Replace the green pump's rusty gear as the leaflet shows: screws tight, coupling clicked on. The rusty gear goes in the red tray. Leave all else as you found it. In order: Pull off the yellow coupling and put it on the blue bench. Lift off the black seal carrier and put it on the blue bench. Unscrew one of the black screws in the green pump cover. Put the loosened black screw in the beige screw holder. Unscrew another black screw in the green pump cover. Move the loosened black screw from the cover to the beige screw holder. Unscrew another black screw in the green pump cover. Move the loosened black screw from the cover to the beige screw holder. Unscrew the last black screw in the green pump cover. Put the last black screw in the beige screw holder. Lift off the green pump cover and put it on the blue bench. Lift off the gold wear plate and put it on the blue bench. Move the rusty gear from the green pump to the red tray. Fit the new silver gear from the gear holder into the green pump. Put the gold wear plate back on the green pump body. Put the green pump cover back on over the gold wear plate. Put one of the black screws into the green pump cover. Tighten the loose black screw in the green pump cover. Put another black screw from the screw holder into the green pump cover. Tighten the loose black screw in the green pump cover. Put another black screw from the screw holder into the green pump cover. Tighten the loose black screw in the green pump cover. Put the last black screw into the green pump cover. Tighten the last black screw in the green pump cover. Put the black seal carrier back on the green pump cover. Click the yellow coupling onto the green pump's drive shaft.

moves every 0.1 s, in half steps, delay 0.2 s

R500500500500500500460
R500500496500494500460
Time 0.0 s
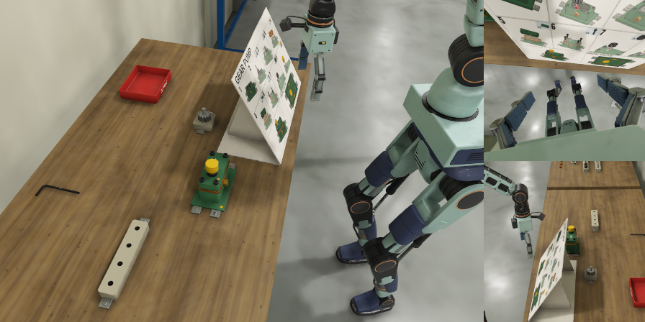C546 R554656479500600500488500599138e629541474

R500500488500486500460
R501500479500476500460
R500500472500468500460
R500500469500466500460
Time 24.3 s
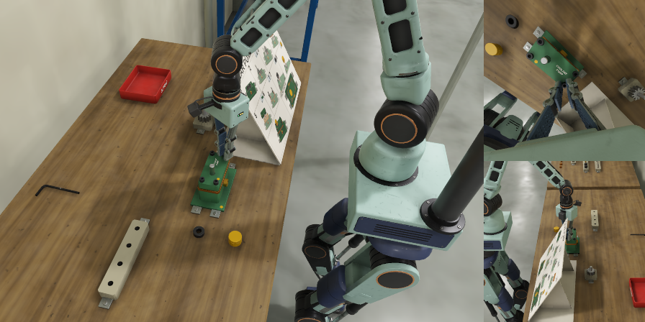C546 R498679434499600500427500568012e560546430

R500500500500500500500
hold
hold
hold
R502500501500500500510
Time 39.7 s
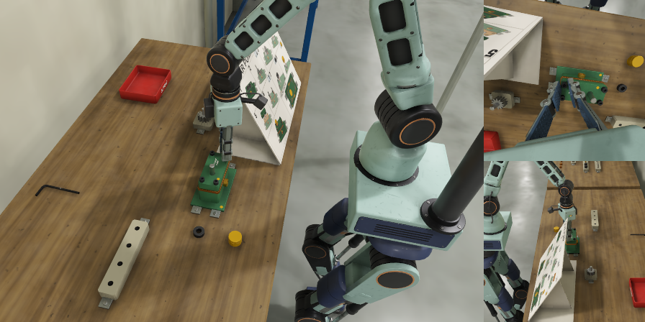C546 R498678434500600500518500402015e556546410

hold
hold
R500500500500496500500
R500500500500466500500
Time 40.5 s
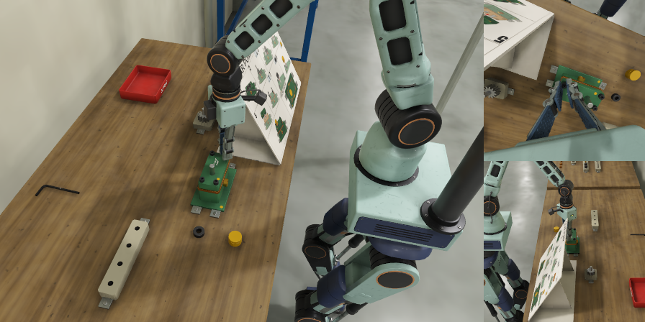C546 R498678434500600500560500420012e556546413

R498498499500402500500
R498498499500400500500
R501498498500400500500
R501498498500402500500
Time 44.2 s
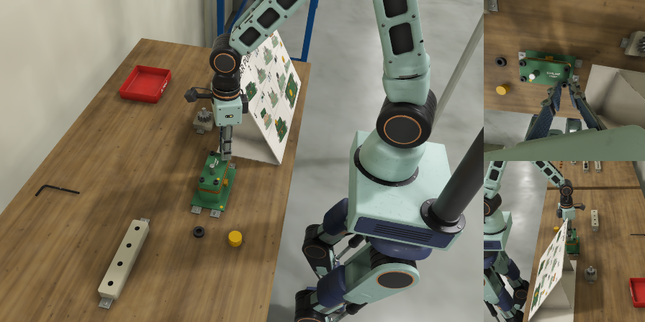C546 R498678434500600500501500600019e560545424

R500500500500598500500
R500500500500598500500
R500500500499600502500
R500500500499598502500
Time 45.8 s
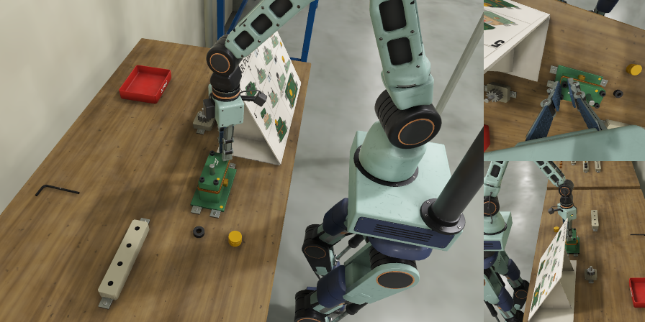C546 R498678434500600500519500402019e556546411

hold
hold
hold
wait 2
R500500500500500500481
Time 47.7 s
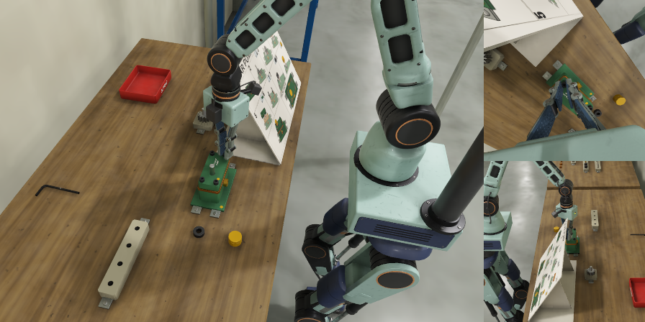C546 R498678434500600500590500456011e558545415

R500502500500400500500
R500502500500402500500
R500502500500402500500
R500502500500400500500
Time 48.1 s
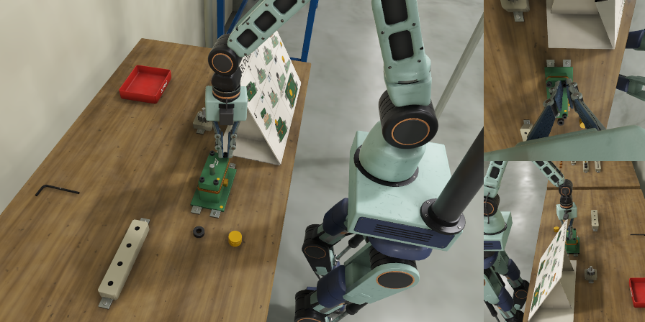C546 R498678434500600500598500521011e558545419

R500502500500400500500
R500502500502400501500
R501502498502402501500
R500502500501402498500
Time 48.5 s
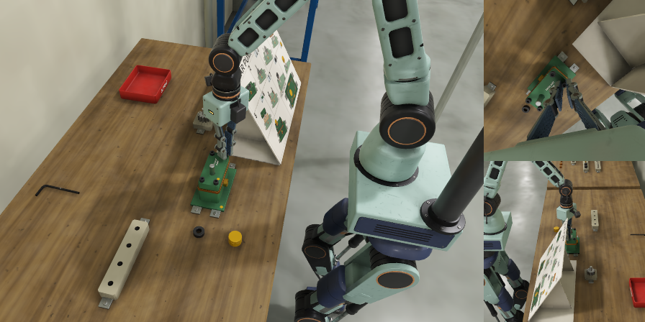C546 R498678434500600500556500583011e559545422

R500502500501400498500
R500502500500402500500
R500502500500402500500
R498502499500402500500
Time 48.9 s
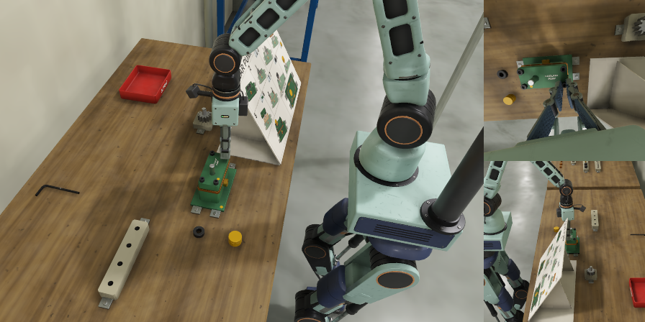C546 R498678434500600500483500599011e560546426

R498502499500416500500
R498502499502456501500
R500502500502488501500
R500502500500498500500
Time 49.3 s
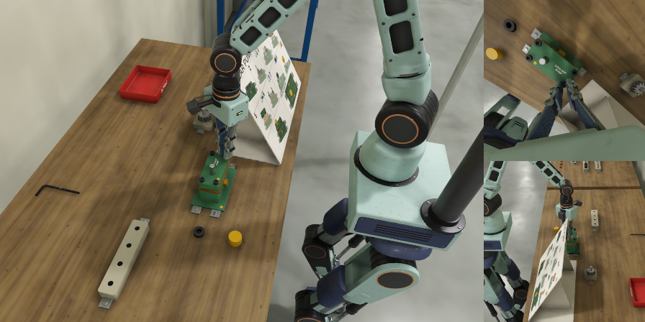C546 R498678434500600500427500568011e561546429

hold
hold
R500502500500502500510
R500502500500502500508
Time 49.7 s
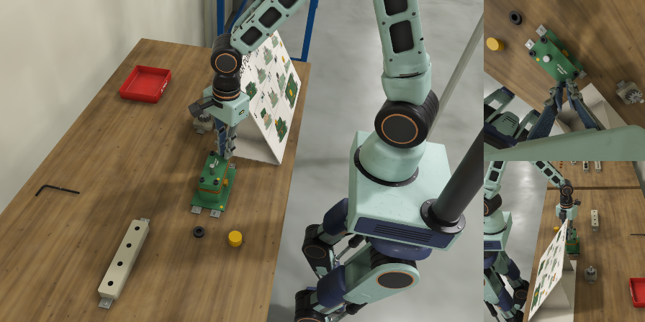C546 R498678434500600500425500566011e561546429

hold
R500502500
R500500500500516500500
R500500500500556500500
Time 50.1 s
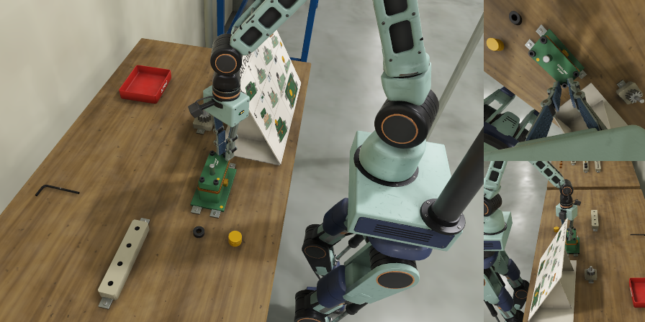C546 R498678434500600500426500567019e561546429

R500500500500588500500
R500500500500598500500
R500500500500600500500
R500500500500600500500
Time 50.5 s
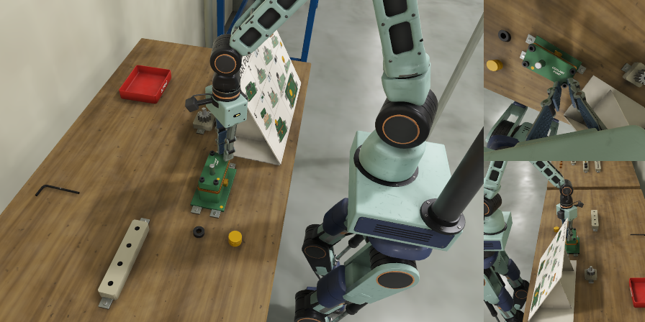C546 R498678434500600500464500593019e560546426

R500500500499598502500
R500500500499600502500
R500500500498598499500
R500500500498600499500e495500492
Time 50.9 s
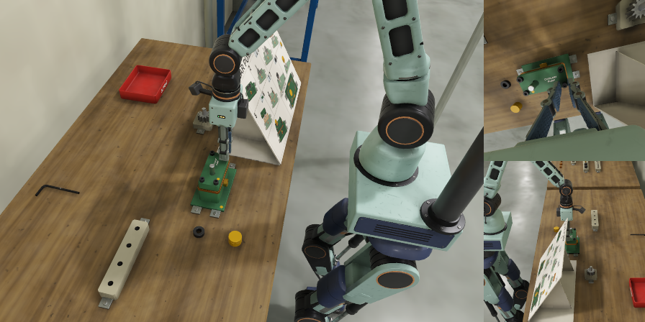C546 R498678434499600500538500592019e559545422

R500500500500600500500
R502500501500598500500
R500500500500598500500
R500502500500598500500
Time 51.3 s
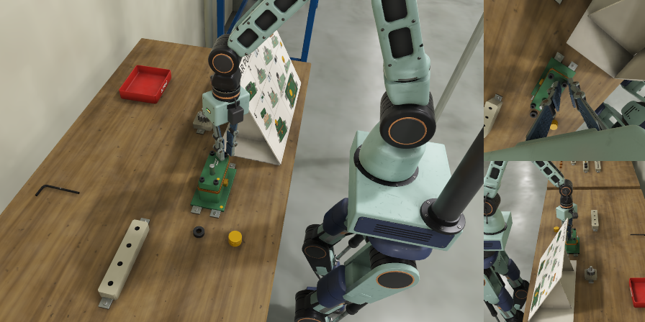C546 R498678434500600500595500532019e558545419

R500502500500600500500
R500500500500600500500
R500500500499600502500
R500500500499600502500
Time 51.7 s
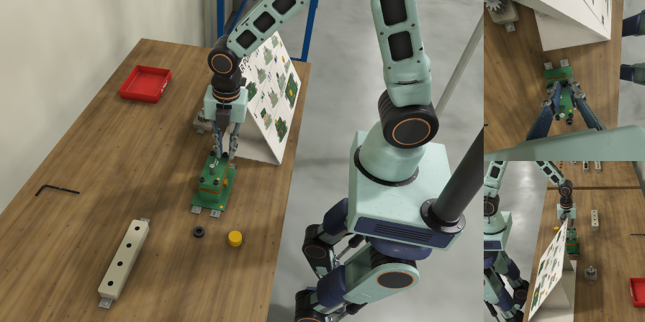C546 R498678434500600500594500467019e557545415

R500500500500600500500
R500500500500600500500
R500500500500582500500
R500500500500546500500
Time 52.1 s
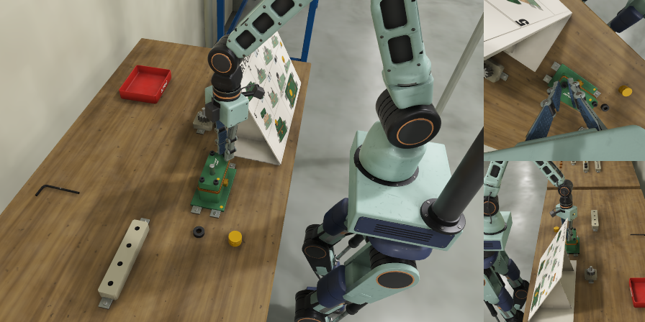C546 R498678434500600500537500407019e556546411

hold
hold
R500500500500498500481
hold
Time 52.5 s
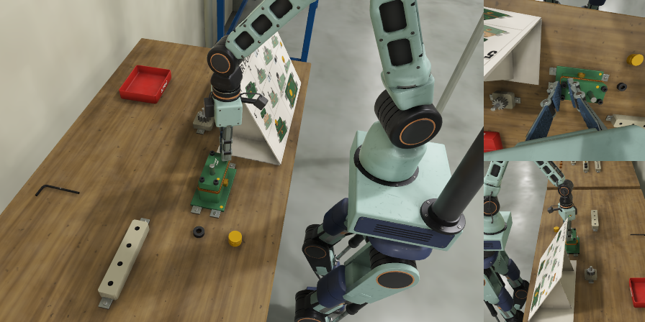C546 R498678434500600500517500401019e556546410

hold
hold
hold
hold
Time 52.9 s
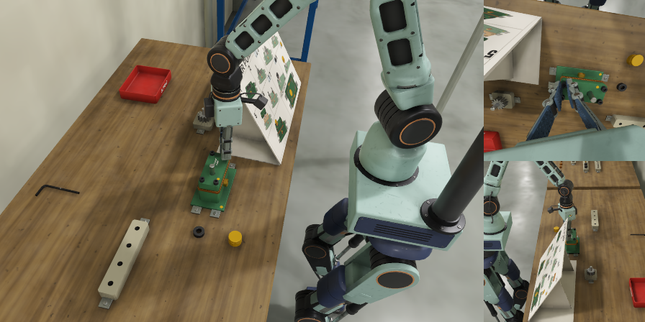C546 R498678434500600500517500402012e556546410

R500500500500498500500
R500500500500464500500
R500498500500422500500
R500498500500402500500
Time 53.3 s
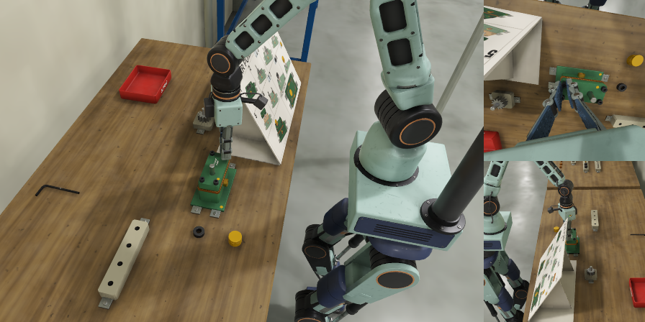C546 R498678433500600500522500402012e556546411

R500498500500396500500
R500498500500396500500
R500498500500398500500
R500498500500430500500
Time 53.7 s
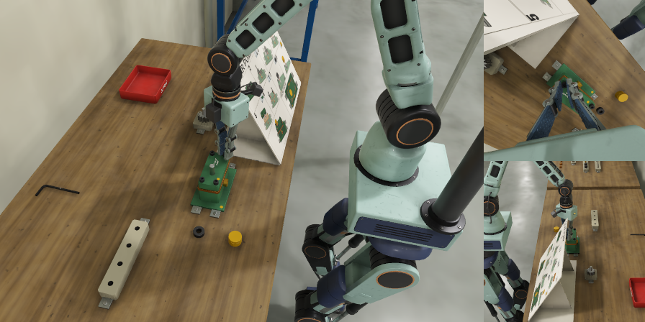C546 R498678434500600500582500443012e557545415

R500498500500472500500
hold
hold
R500486500500490500500
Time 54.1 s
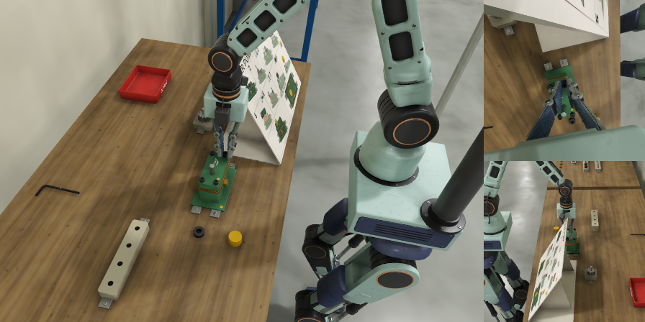C546 R498677434500600500598500481012e558545416

R500470500500480500500
R500464500501476498500
R500464500501476498500
R494460494500472500500
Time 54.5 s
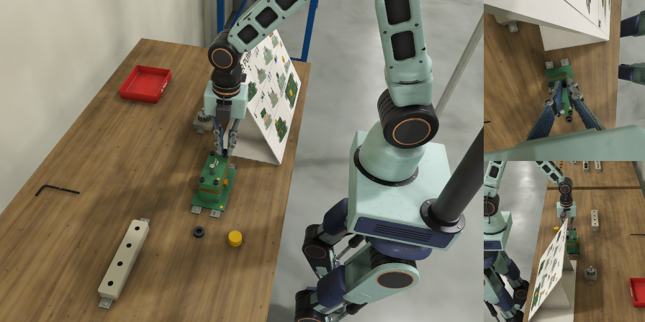C546 R498672434500600500600500493012e562544416

R490458485500468500500
R482466473500464500500
R473478463500462500500
R470488456500462500500
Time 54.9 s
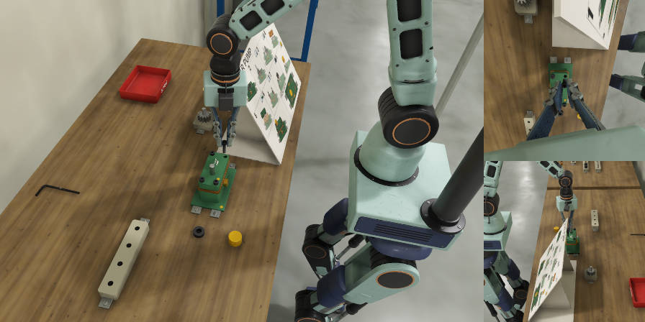C546 R497664431500600500599500513012e566542415

R470494454500462500500
R468498453500462500500
R468500453500462500500
R468502453500462500500
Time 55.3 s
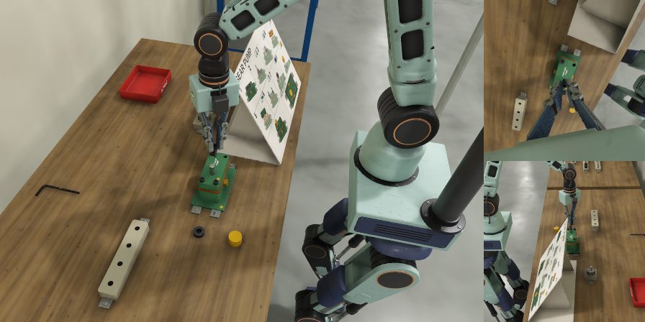C546 R490662422500600500591500542012e562543414

R469500455499464502500
R467500454499462502500
R468500453500462500500
R468500453500462500500
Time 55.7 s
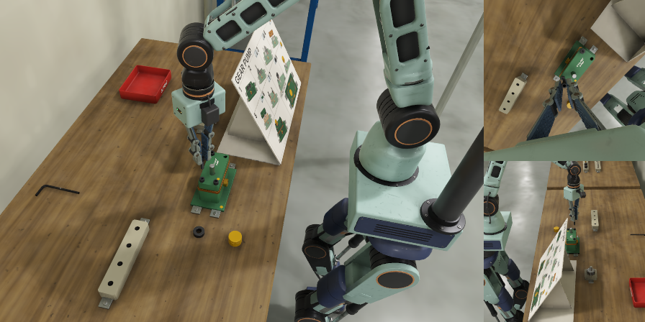C546 R483662412500600500575500566012e557546412

R470500454499462502500
R470500456499462502500
R469500455500464500500
R468500453500464500500
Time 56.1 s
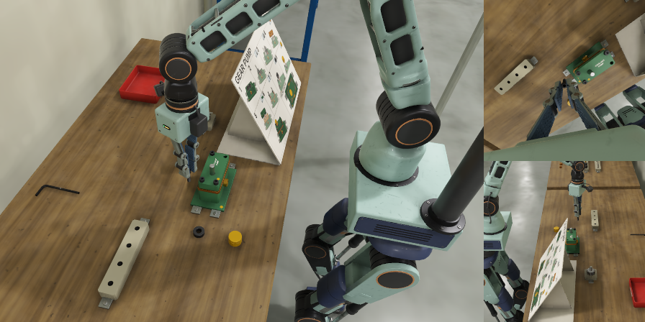C546 R476662401500600500552500585012e551548410

R468500453500462500500e471518499
R470500454499462502500
R469500455499462502500
R470500454500462500500
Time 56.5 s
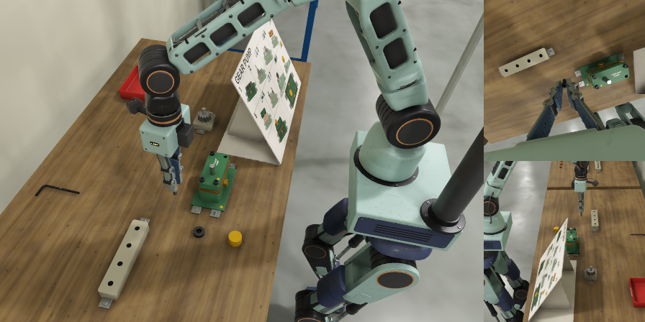C546 R469662391500600500526500597012e544553409

R467500454500462500500
R468500453499462502500
R467500454499462502500
R470500454500464500500
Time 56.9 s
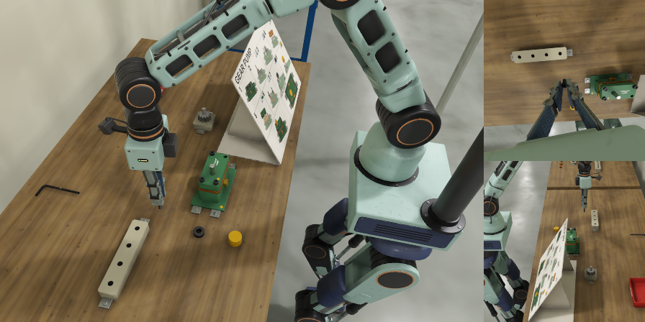C546 R461662380500600500493500600012e537558407

R469502455500464500500
R468500453499462502500
R468500453499462502500
R470502454501462503500
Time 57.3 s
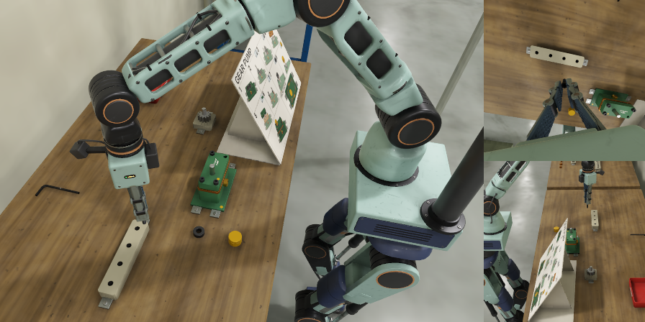C546 R455662371500600500468500595012e530565403

R469508455501462503500
R469514455500462500500
R470520456500462500500
R473530460499462502500
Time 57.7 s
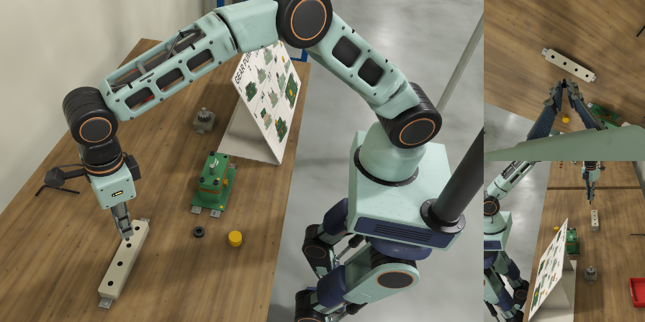C546 R448663361500600500442500582012e523574398

R477536468499462502500
R482544475499462502500
R487550483501464503500
R493544489499468502500
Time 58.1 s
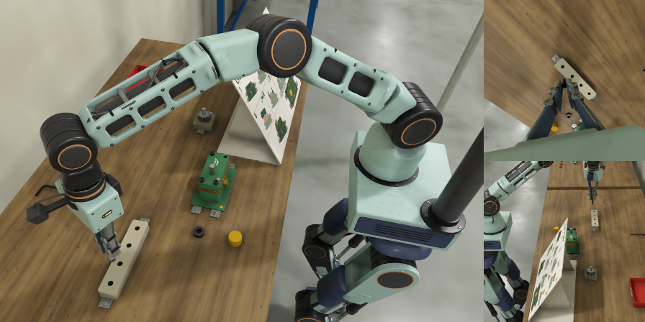C546 R442670353500600500421500561012e517584394

R497536493500474500500
R498522499500486500500
R500512500
hold
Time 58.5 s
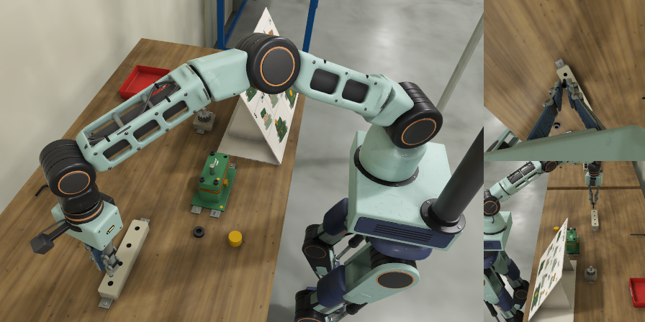C546 R441680351500600500409500542012e515588393

R501500503500500500500
hold
hold
hold
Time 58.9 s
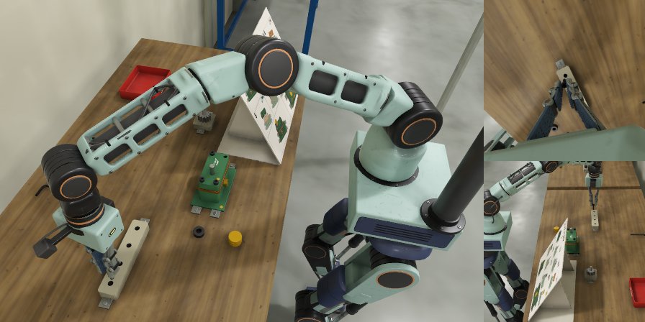C546 R441680351500600500409500541012e515588393

R498504499
R497508498
R495510497
R495510497
R497512498
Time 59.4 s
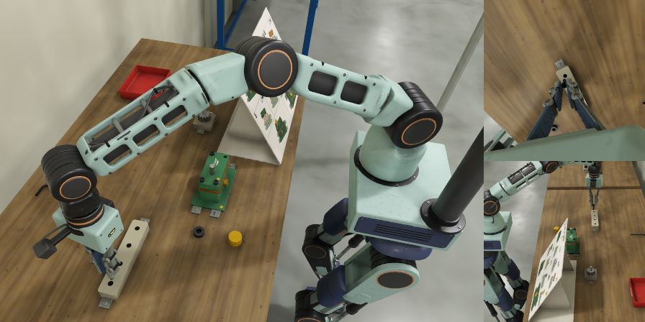C546 R440681351500600500409500541012e514590393

R497512498
R497510498
R498510499
R500510500
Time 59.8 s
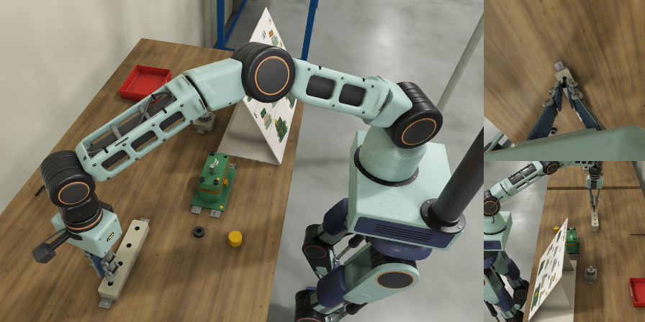C546 R439684350500600500409500541012e513592392

R502512501
R500512500
R500512500
R500510500
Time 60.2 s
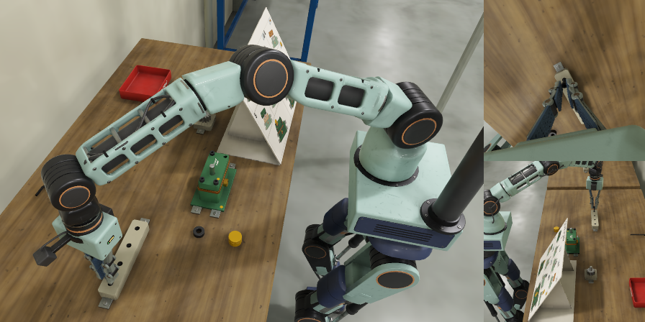C546 R439686350500600500409500541012e513593392

R500510500
R500510500
R500512500
R500510500
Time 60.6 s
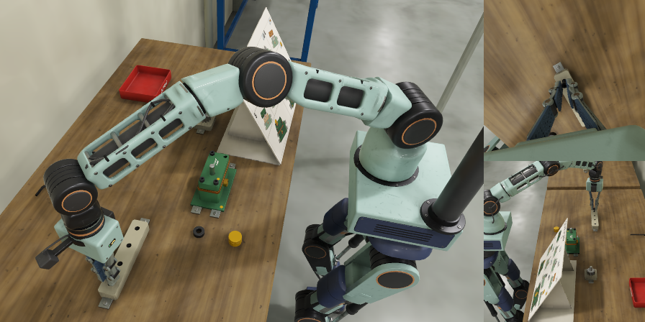C546 R439688350500600500409500541012e513594392

R500506500
hold
hold
R498504499500500500510
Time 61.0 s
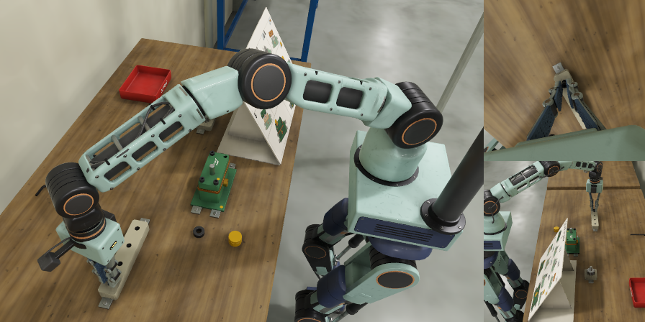C546 R439690350500600500409500541012e512594392

hold
R500502500
hold
R500494500500502500500
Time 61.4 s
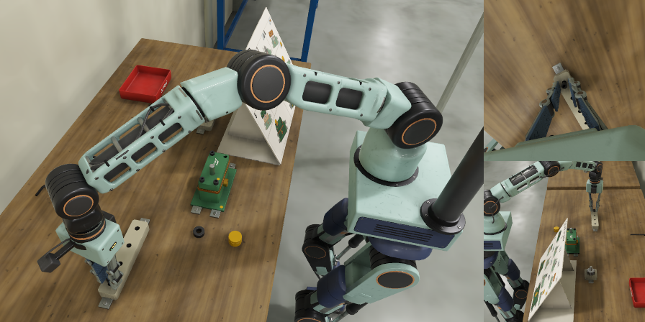C546 R439690350500600500409500541022e512594392

R500486500500504500500
R501464503500510500500
R507428509500522500500
R519410523500530500500
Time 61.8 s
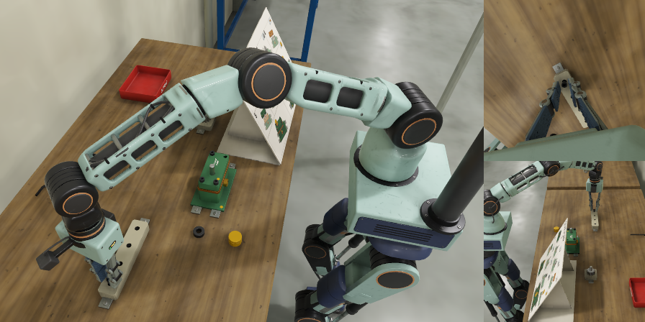C546 R439687350500600500411500545022e513592392

R533418546500532500500
R548444568501534498500
R558472582499534497500
R564492588499534497500e551430559
